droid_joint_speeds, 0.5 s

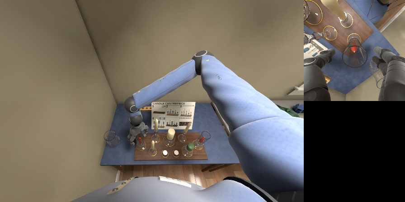R joints 87 7 -115 120 -68 -15 72, 469 93 214, 0 1 -100, -62 79 1, 111, tips 0 -68 176, 15 66 178, -15 66 178. Torso joints 909. Base. Camera 137 -4 984, 68 -1 -74, -1 -100 0

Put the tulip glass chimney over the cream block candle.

[0.08, 0.00, 0.05, 0.06, -0.03, 0.07, 0.06, 0.27, 0.000, 0.000, 0.000, 0.000, 0.000, 0.000, 0.000, 0.000, 0.000, 0.002, 0.000, 0.000, 0.000]
